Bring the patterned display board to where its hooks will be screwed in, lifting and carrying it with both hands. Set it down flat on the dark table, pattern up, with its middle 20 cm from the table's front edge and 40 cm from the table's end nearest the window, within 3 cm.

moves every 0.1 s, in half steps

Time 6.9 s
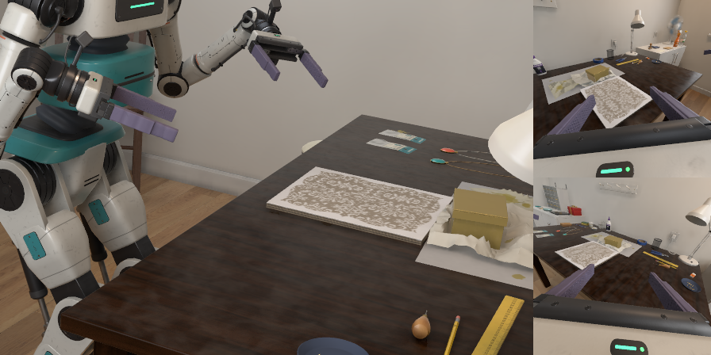C519 R466615640594532511512498401128e366645674 L528616762543534416415485450128e446641843

hold
R507498501 L504500498
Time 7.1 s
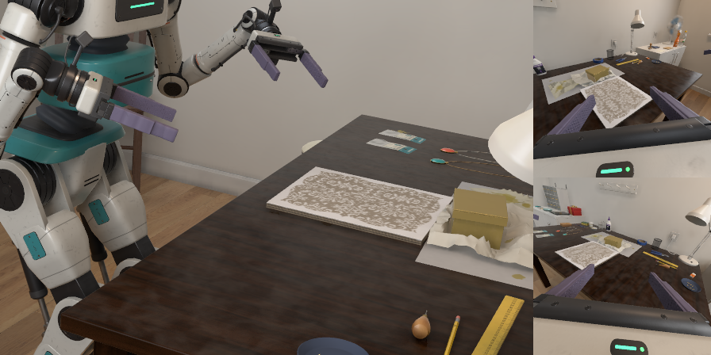C519 R466615640594532511512499401128e366645674 L528616762543534416415485450128e446641843

R518494506502502504500 L511502495501498502500
R535486511503502507500 L525502492502496506500
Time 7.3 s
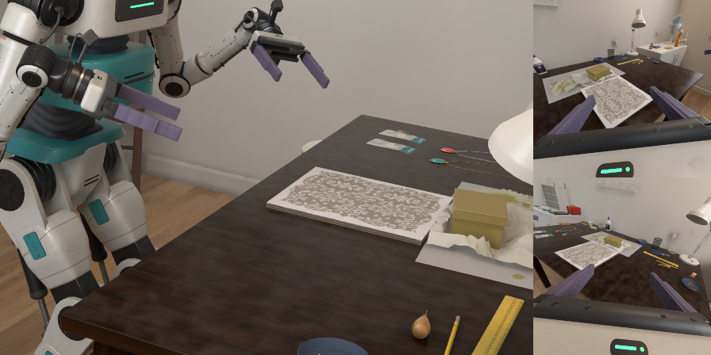C519 R467615640594533511512499401128e367645673 L529616761544534417415484449128e448641843

R557478517506504508500 L538504486506496508500
R575476525506506510500 L551508483506494510500
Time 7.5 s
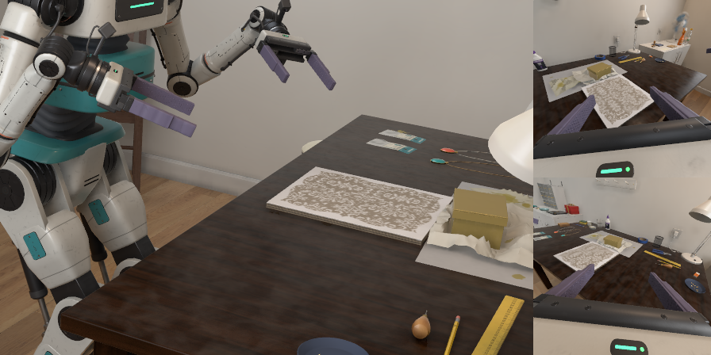C519 R476612643592537510510502400128e371644667 L534616759544538419417482447128e453640842

R588476528508506514492e579482430 L559508480507492512492
R593476530511508515500 L562508478508492514500
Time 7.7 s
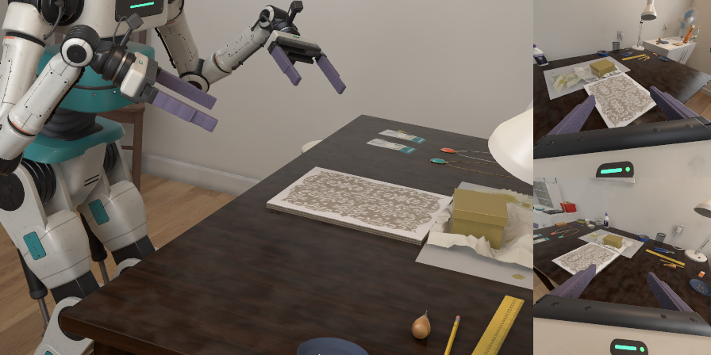C519 R483610645591541509508505400120e379642659 L539617757544541420419480445128e461638841

R595480530511508515486 L564510477508490514478
R596486532509508516500 L564512477508490514500
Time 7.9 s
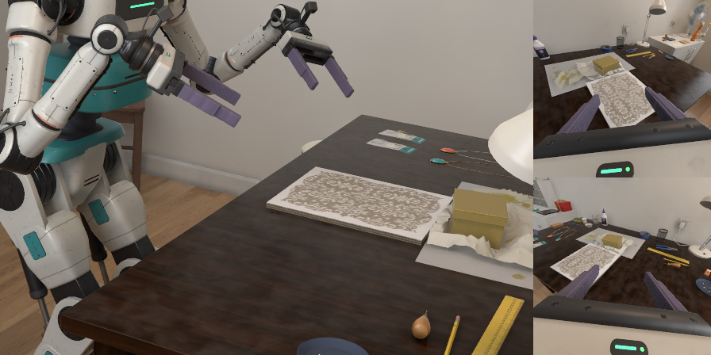C519 R496608649588547508503510401106e390638652 L548619754545547424423477440106e469636839

R597490531509508516486e617466475 L564514477509490516486
R598498533511508517500e617466494 L565516479509490516500
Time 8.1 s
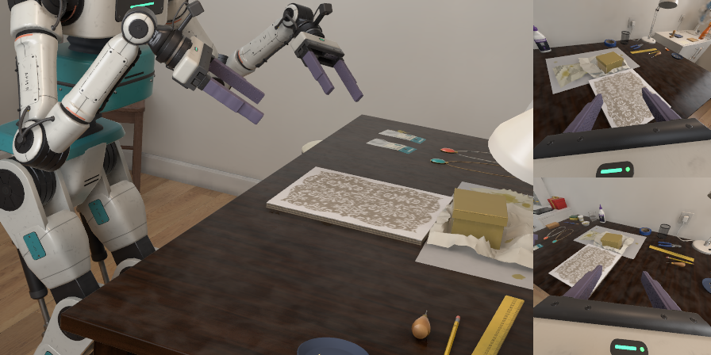C519 R504607651586551507500513401092e403634648 L554620752544551427426475438092e477633835

R598504533511508517486e610466508 L564518477509490516486
R596510533511508517500 L562518476509490516500
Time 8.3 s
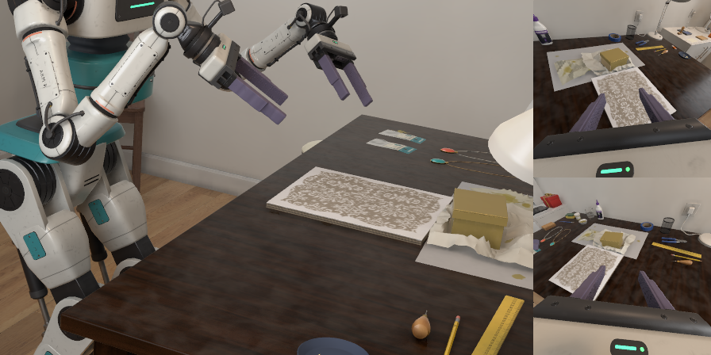C519 R517607656582558506495518402078e415630649 L563622749543558431431472433078e483630831

R596518533512508519485 L562522476510490518485
R595528534512510519500 L562524478510490518500e547472448
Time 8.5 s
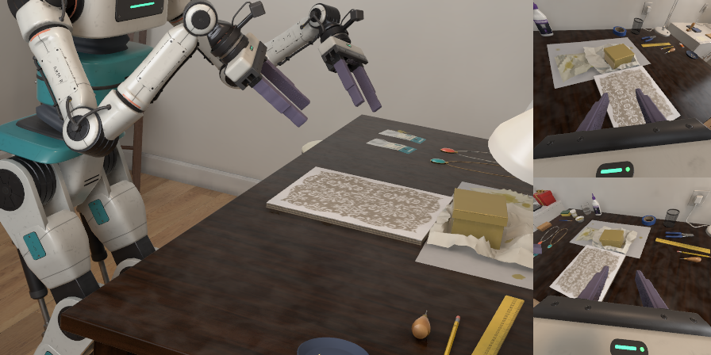C519 R528610659577563506490522403063e425626651 L570625747541564435435470430063e489626826

R595536534512510519497 L561524479509488516497
R590546534512508519500e564462528 L556526479509488516500
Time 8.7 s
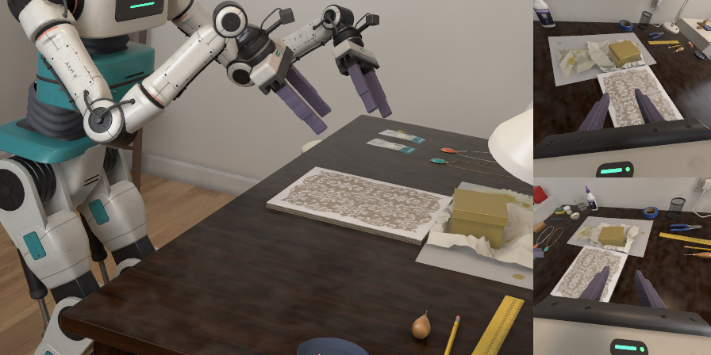C519 R536613662574567506486525404060e434622655 L575627745540567438439469427060e494623820

R585552532512508519500e555460523 L554528479510490518500
R581560529511510517500e552462526 L552530480510490518500
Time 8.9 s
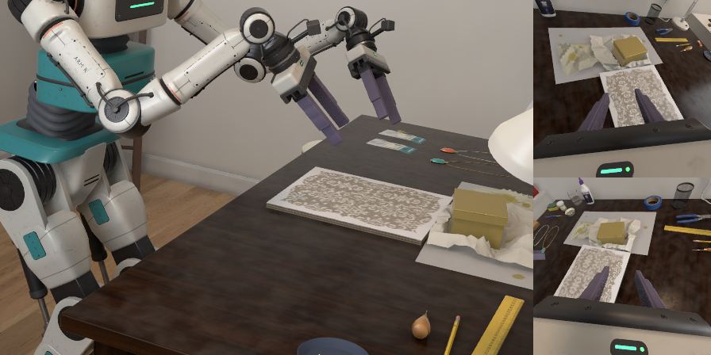C519 R547620666567574507479528406060e440617657 L582631742537573443445467423060e499619815

R578566530511510517500e548458526 L549530482509488516500
R568568528511508517500e544458527 L542528482508490514500
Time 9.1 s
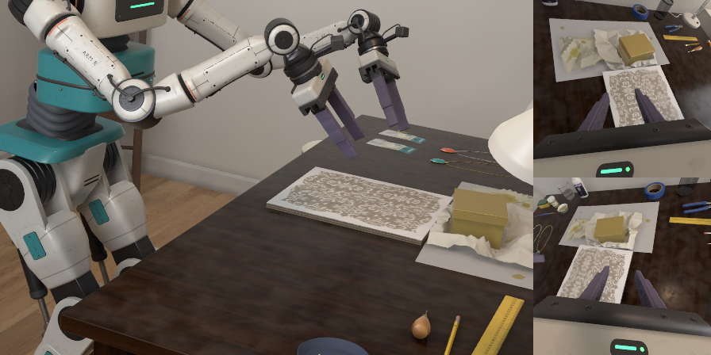C519 R555628668562578508474530408060e446612660 L587634741535577447451467419060e502614809

R558566524511506515500e539458525 L537526485508492514500
R544554518508506510500e530466520 L528522490506492510500
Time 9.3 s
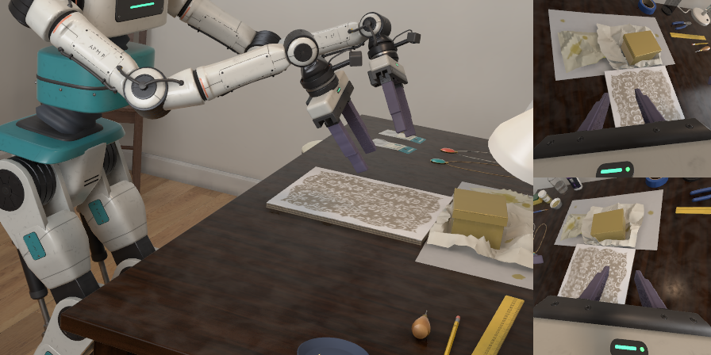C519 R561635670558581509470532410060e451607662 L591637739532581450455467417060e505609804

R529534512507504506500 L517514493504494505500
R515518509 L507506495501498502500
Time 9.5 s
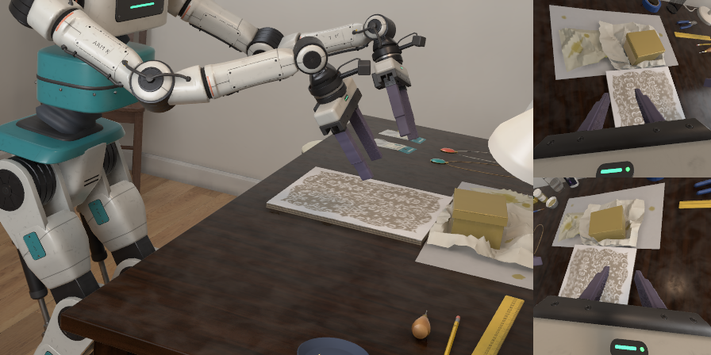C519 R564637671556582510468533411060e453604664 L592638738531582452457467416060e507606801

R504508505
L500502500500500500500
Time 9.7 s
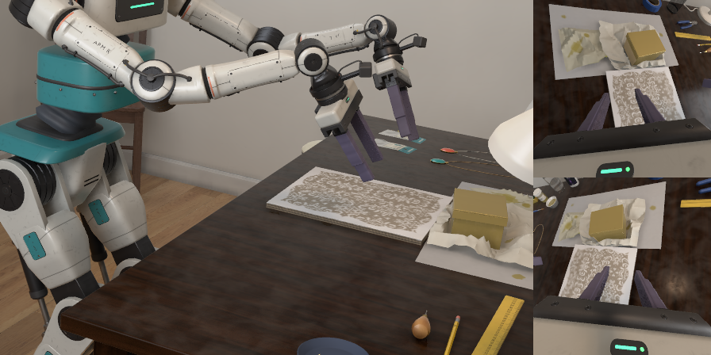C519 R564638672557582511468533411060e454604665 L593638738531582452457467416060e507606801

L500500500
hold
hold
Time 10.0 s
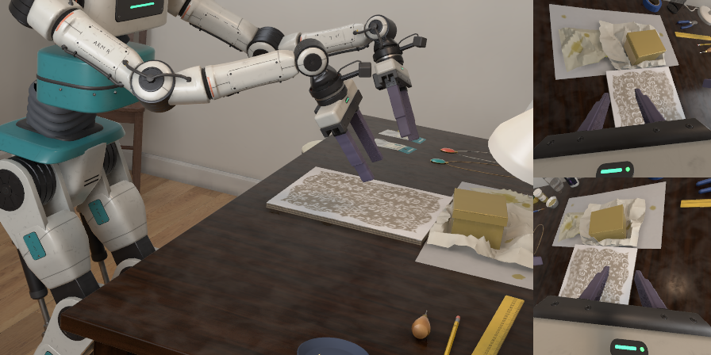C519 R564638672557582511469533411060e453604665 L593638738531582452457467416060e507606801

R500506500 L500506500
R500520500e501518502 L500518500e500518500
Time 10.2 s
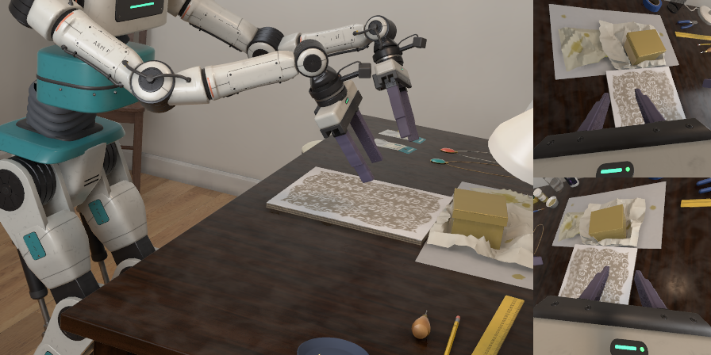C519 R564639672557582511469533411060e453604665 L593639738531582452457467416060e507606801

R500536500e501534502 L500536500e500536500
R501550502e501544502 L500548500e500544500
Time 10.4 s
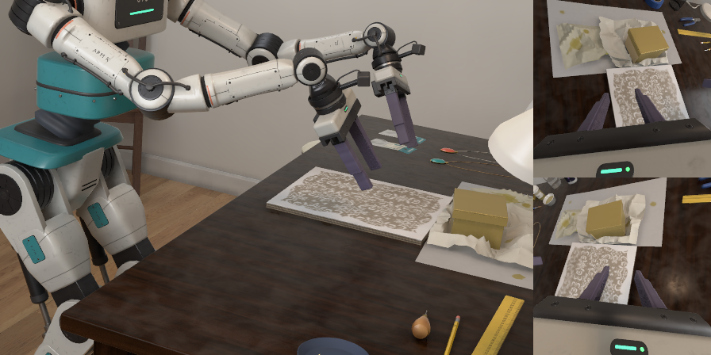C519 R564644672557582511469533411060e453608665 L593644738531582452457467416060e507610801

R501548502e500542500 L500548500e498544501
R500542500e500540500 L500542500e500540500
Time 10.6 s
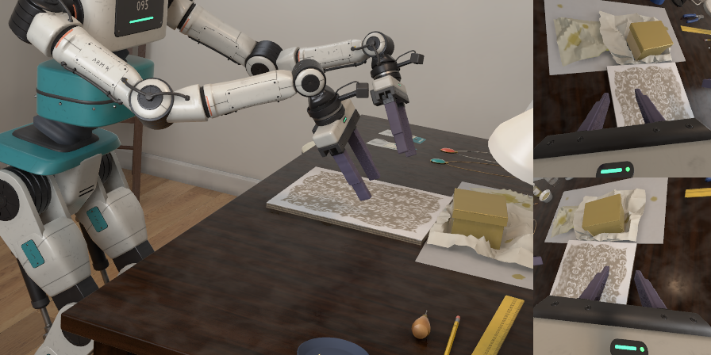C519 R564649672557582511469533411060e453613665 L593649738531582452457467416060e506614801

R499538498e500540500 L500540500e500540500
R500536500e500538500 L500536500e500538500
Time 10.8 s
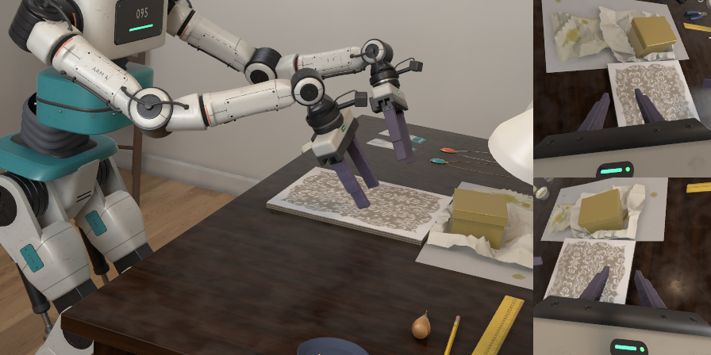C519 R564652672557582511469533411060e453617665 L593652738531582452457467416060e506619801

R501526502e502532499 L500526500e502534499
R500510500e502518499 Le504518498
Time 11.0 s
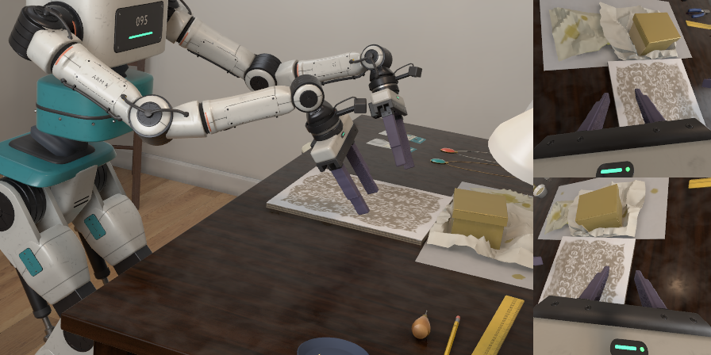C519 R564656672557582511469533411060e453621665 L593656738531582452457467416060e507623801

hold
hold
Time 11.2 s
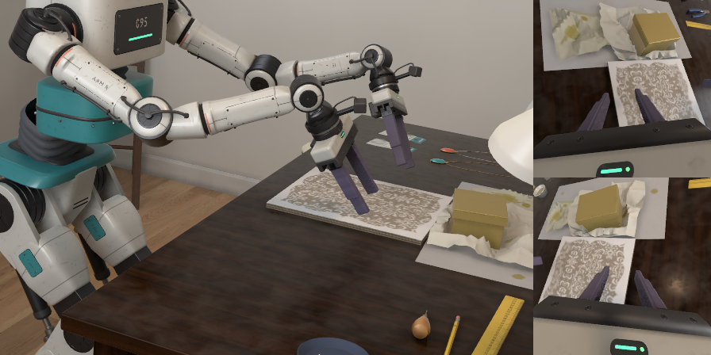C519 R564655672557582511469533411060e453622665 L593655738531582452457467416060e507623801

hold
hold
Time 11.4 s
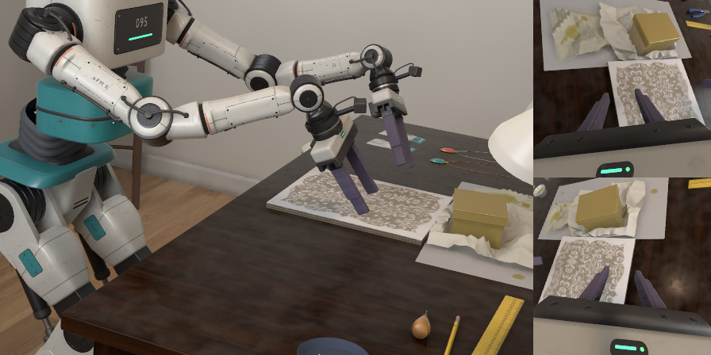C519 R564655672557582511469533411060e453622665 L593655738531582452457467416060e507623801

R501510502 L499512498
R502520504 L499522498
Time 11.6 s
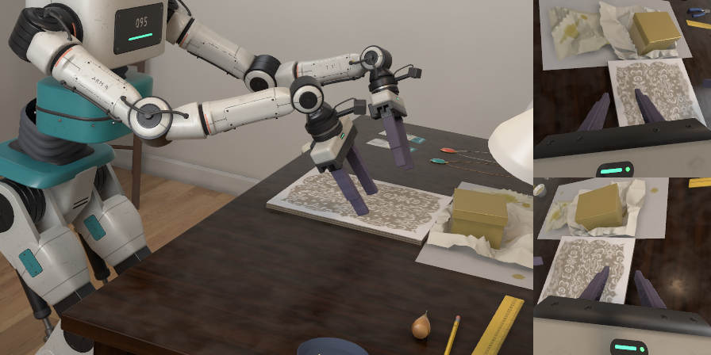C519 R564657672557582511469533411060e453622665 L593657738531582452457467416060e507623801

R503534503498502501500 L500534496
R503542503 L500540494
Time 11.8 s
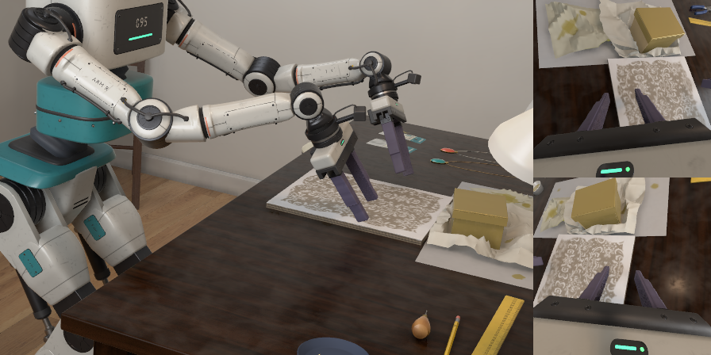C519 R564661672556582510468533411060e453623666 L593661738531582452457467416060e506625801

R502538506 L498538494
R502530504 L498530496
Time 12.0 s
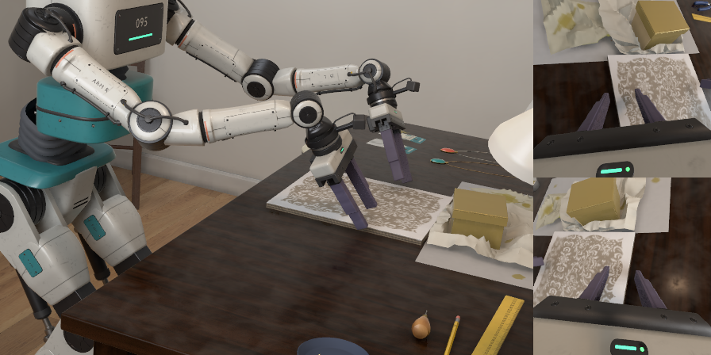C519 R565665673556582510468533411060e453624667 L592665737531582452457467416060e505626801

R503524501 L498524496
R503518501 L498520496
